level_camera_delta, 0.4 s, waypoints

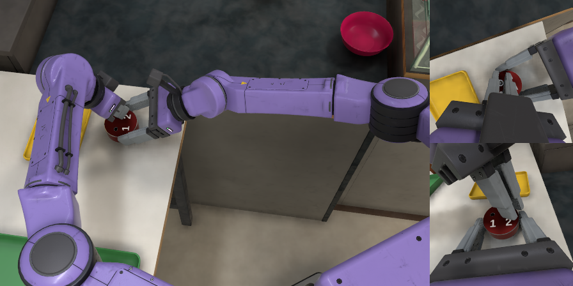R -202 899 519, -88 47 -3, -4 0 100, 69. L -219 876 540, 22 93 28, 79 0 -62, 13. Camera 920, -2 89 46, 100 2 0

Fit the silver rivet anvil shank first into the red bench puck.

R500501500500500499490 L500500500500500500515
